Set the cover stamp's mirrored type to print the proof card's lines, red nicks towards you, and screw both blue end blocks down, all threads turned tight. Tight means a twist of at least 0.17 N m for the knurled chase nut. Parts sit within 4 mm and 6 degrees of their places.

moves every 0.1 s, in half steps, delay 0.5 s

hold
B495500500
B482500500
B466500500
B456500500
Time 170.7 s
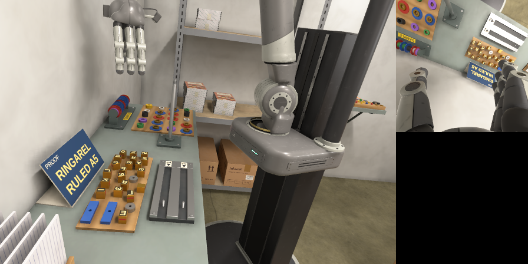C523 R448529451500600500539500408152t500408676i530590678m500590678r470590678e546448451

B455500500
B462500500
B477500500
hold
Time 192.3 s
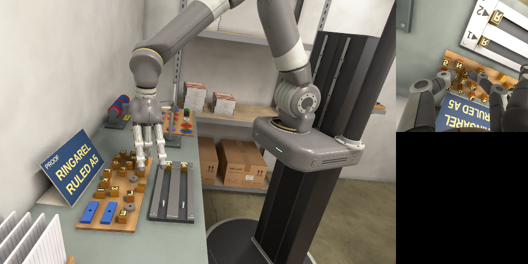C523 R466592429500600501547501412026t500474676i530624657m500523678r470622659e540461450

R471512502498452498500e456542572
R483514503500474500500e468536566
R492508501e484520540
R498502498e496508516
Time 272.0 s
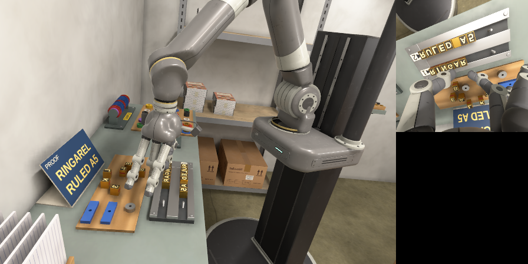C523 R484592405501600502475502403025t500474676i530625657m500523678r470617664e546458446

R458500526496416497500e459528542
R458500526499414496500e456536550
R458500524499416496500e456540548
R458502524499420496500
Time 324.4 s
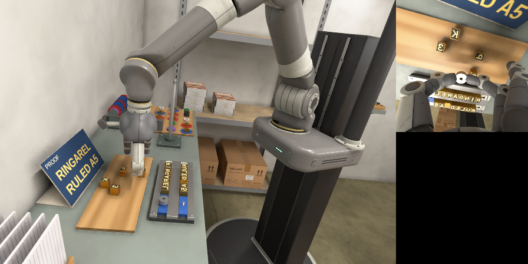C523 R469595405500600500482500598018t500476657i530603672m500518660r470606671e544466424

R579502449500566500500r500498501
R556508464500546500500
R531518481500528498500
R511532494
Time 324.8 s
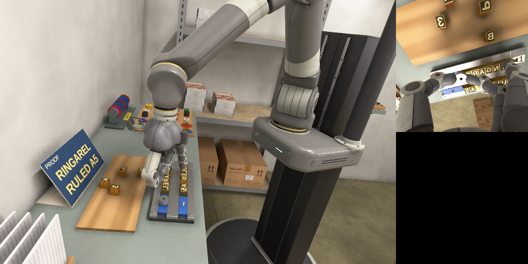C523 R488594393500600500536500593018t500476657i530597676m500518660r470600675e558461419

R502530498
R500514500500500500500
R500502500
hold
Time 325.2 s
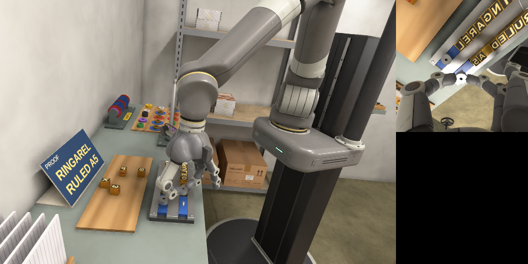C523 R504595383500600500572500569018t500476657i530595676m500518660r470598675e570460414

hold
R498502502
R498506502
R498508500
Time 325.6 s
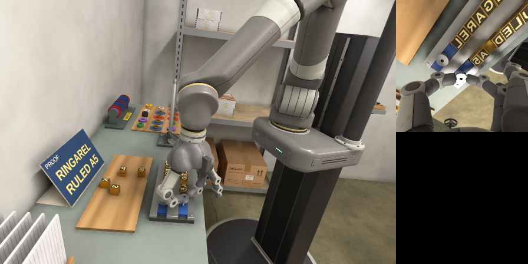C523 R504600382500600500574500567018t500476657i530595676m500518660r470597676e569462410

R500506500
R500506500
R500506500
R500506500
hold
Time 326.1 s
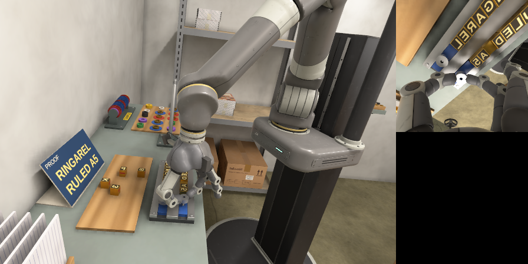C523 R504601383500600500574500567018t500476657i530595676m500518660r470597676e569462410

R500502502
hold
hold
Rt500503499m500494497r500499500
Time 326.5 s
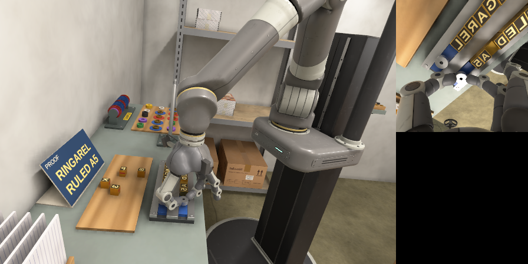C523 R504602382500600500574500567018t500476657i530595676m500518660r470597676e568463409

Rt500501500m500498499
R500500500t500499500m500501500r500501500
Rt500498500m500502500r500501500
Rt500497500m500503500
Rt500495500m500504500
Rt500494500i500514493m500506500r500513492
Rt500498501i500517491r500520487
Ri500517490r500520487
Ri500516489r500514489
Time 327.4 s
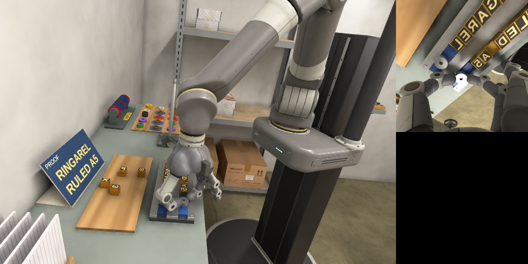C523 R504603382500600500574500567022t500475657i530595676m500520660r470598676e568463409

Ri500513490r500508493
R500498500i500509493r500504496
R500494500r500503497
R500478500i500502498r500503497
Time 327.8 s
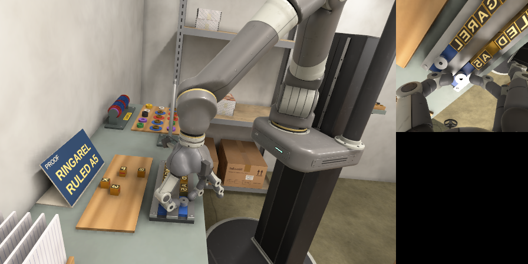C523 R504603382500600500574500567032t500471657i530608669m500526660r470612667e568463409

R500464500
R500460502i500501499r500503497
R500464500i500504496
R500480500
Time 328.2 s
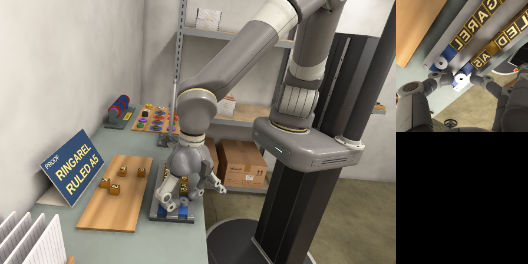C523 R504603382500600500574500567032t500471658i530623658m500526660r470619662e568463409

R500494500i500504497r500506495
Rr500506495
Ri500502498
Rm500501500r500505496
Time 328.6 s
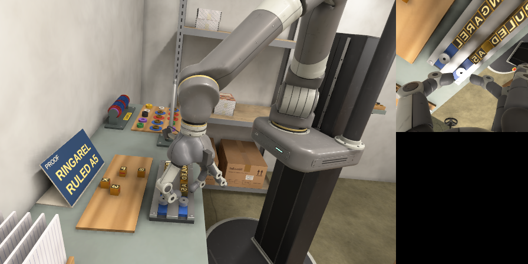C523 R504595383500600500574500567032t500471658i530622660m500526660r470616664e571460413

Rt500493508m500508507r500505496
Rt500475518m500527517r500505496
Rt500452519m500549518r500504496
Rt500451511m500553509
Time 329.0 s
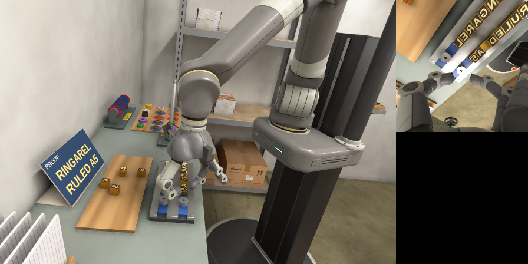C523 R504593383500600500574500567032t500471658i530625657m500526660r470618663e572460414

Rt500464502r500503497
Rt500481498r500505496
Rt500489497m500505499
Rr500502498
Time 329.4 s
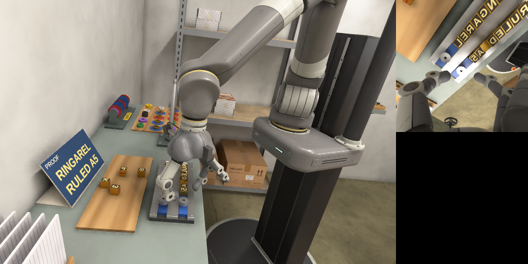C523 R504593383500600500574500567065t500457671i530625656m500545674r470623659e572460414

R500500500500496500500t500501499m500496500
R500500500500472500500t500510500m500488500
R500498500500446500500t500511499
R500498500500422500500t500510499m500490499
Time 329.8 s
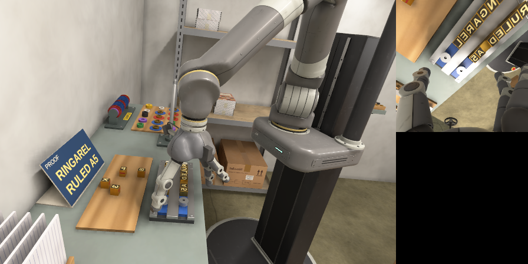C523 R504593383500600500574500567152t500412677i530625656m500589679r470624658e572460414

R500500500502402498500t500508499m500490499
R500500500502396498500t500507500m500489500
R500500500500396500500t500506500m500489500
R500500500500394500500t500507500m500488500
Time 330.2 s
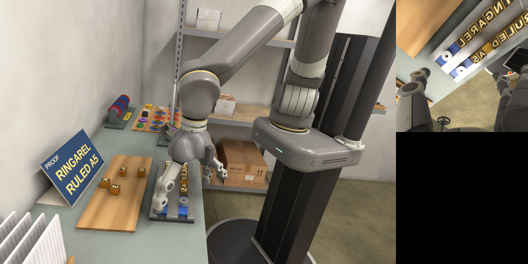C523 R504593382500600500563500578143t500416677i530625656m500582679r470625657e571459414

R500500500502394500500t500507500m500488500
R498498498500396500500t500508500m500488500
R500498500500396500500t500508500m500488500
R502500502500396502500t500509500m500488500
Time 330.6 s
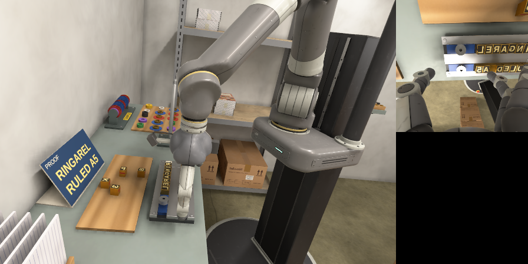C523 R504593382500600502493498600120t500426676i530625656m500569678r470625657e567458419

R502502500500396502500t500509500m500488500
R500500500500398500500t500509500m500488500
R498498500500400500500t500509500m500488500
R498498500500400502500t500509500m500488500
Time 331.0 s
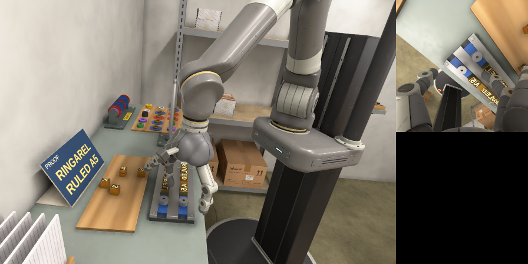C523 R504593382498600502422498563097t500433676i530625656m500554678r470625657e564457423

R500500500500400502500t500510500m500488500
R500500502500402500500t500511500m500488500
R500500502500404500500t500512500m500488500
R500500502498404500500t500512500m500494500
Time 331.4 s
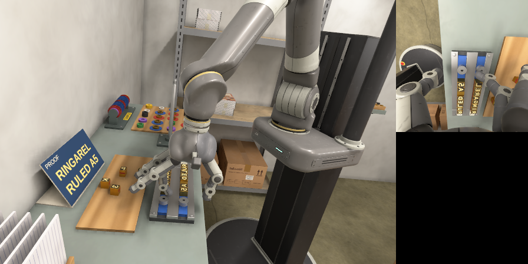C523 R504593382497600500401497487073t500443676i530625656m500540678r470625657e561456428

R500502502498404500500t500513500m500494500
R500502502498404500500t500513500m500496500
R500500500498406500500t500514500
R498498500500406500500t500514499
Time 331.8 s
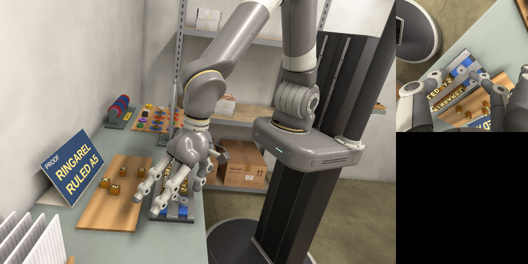C523 R504593382497600497439496421047t500454676i530625656m500525678r470625657e558456433

R498498500500402500500t500503499i500499501m500496499r500499501
R498500500498400498500t500504500m500499500r500500499
R500502500498400498500t500503499m500497499r500499500
R500500500500400500500t500503500m500501500r500501499
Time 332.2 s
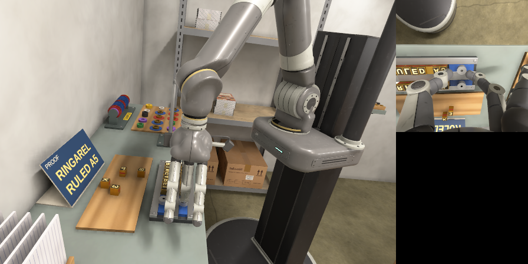C523 R504593382500600495509495401025t500469677i530625656m500518678r470625657e554456438

R500500498500398500500t500502499m500498499r500501500
R500500498500398498500t500502500m500502500r500501500
R498500500500416498500
R498500500500442500500
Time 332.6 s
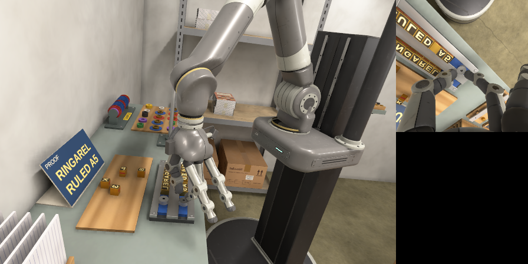C523 R504593382505600496575494434015t500477676i530625657m500515678r470623658e548458441

R502500500500470500500
hold
hold
R500510498500498500500
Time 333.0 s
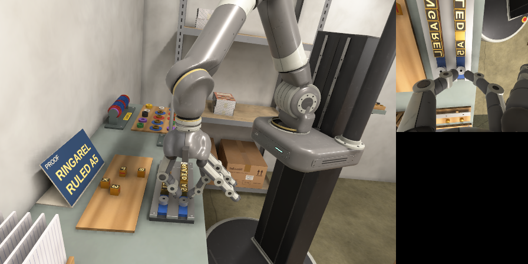C523 R504593382507600501600493506012t500480675i530624657m500515678r470625656e542461444

R500518498
R500516500500498500500
R502510500500506500500
R500508500500548500500
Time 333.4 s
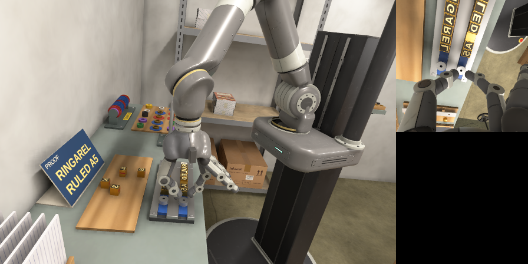C523 R504593382507600502596493525013t500481676i530624657m500517678r470625657e540461445

R500508502500590500500
R502506502500606500500
R502504502500606500500t500501500m500498500
R504504503498606498500t500504499i500496503m500493498r500497503
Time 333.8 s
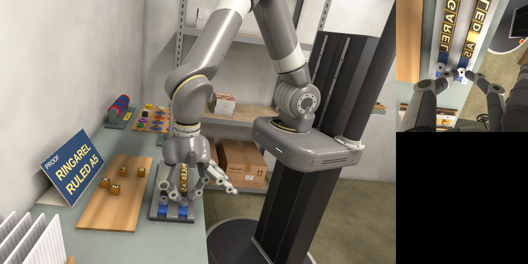C523 R504596382507600502596493526013t500481676i530624657m500517678r470625657e539463444

R504504503498606498500i500493506r500494506
R504504503500606500500i500492506r500492507
R504506501500604500500i500492506r500493506
R504506501500602498500i500492506r500494504
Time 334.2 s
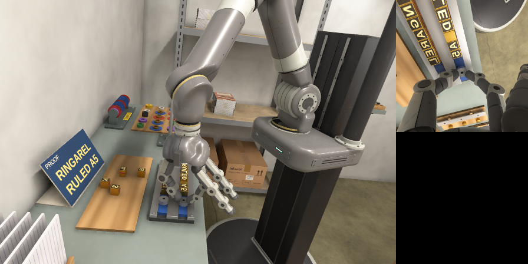C523 R504597382506600497592493462013t500481676i530624657m500517678r470625657e542461443

R504504501500598498500i500492505r500495503
R504506499500598500500i500492505m500495499r500497502
R504506499500598500500i500493504r500493504
R502506498500598500500i500494503m500496499r500493505
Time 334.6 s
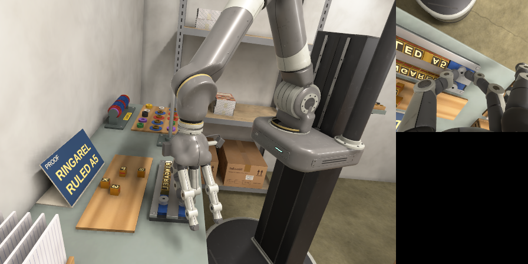C523 R504597382502600493536493407011t500481675i530617663m500516677r470618663e548458440

R502506498500596500500i500497502
R502506498500596500500t500503499m500497499r500497502
R502506498500598500500i500502499r500501499
R503506496500600500500i500503498r500503498
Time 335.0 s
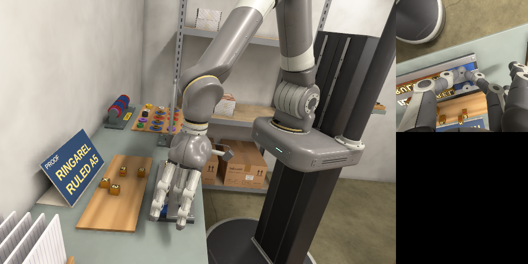C523 R504597382497600493462493408011t500481675i530607670m500516677r470612667e554457435

R501506496500600500500m500495498r500501499
R498506498500602500500t500504499i500499500m500494498r500499501
R498506498500606500500i500498502r500498501
R498506498500608500500i500498501r500498501
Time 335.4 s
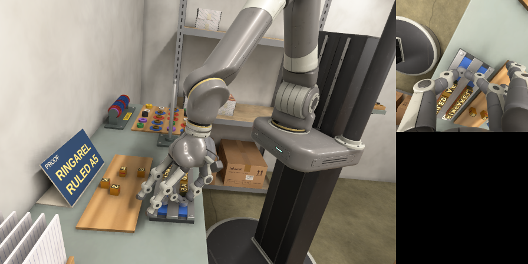C523 R504597382493600497410493458011t500481675i530604672m500516678r470605672e559456430

R498506498500612500500r500499500
R498506498500616500500r500499500
R498506500500616500500i500501500e517518456
R498506500502616500500
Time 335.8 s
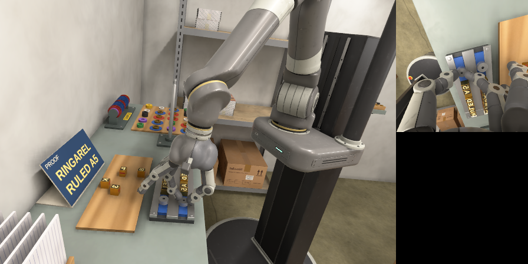C523 R504597382493600503406493534011t500481675i530605671m500516677r470607671e563457423

R498506500502618500500
R498504502500618500500
R498502502500616500500
R500500502t500502499m500497499
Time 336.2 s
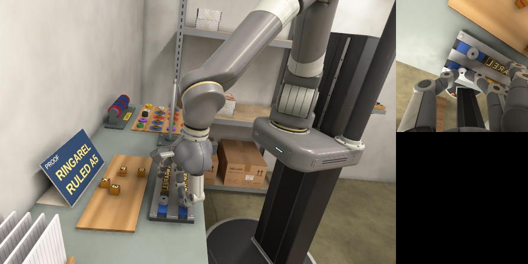C523 R504597382498600507465493594011t500482675i530603672m500516677r470604671e567460416

R500494502500468500500t500500499m500501500
R500492502500404500500t500499500m500502500
R502494500500386500500
R502498498500386500500t500498501i500510494m500503501r500510494
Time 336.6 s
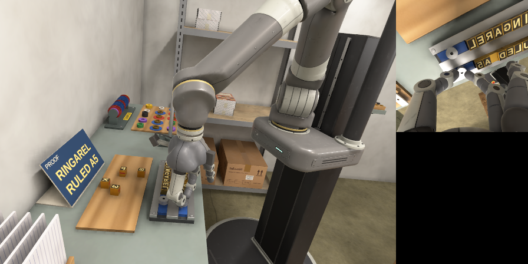C523 R504597382504600506552493585011t500481675i530605672m500516677r470604671e570464407

R500500500500384500500t500498501i500515490r500514491
R500500502500386500500i500512491m500502501r500514490
R502500500500390500500t500498500i500507494r500511492
R502500500500392500500i500505496r500507494
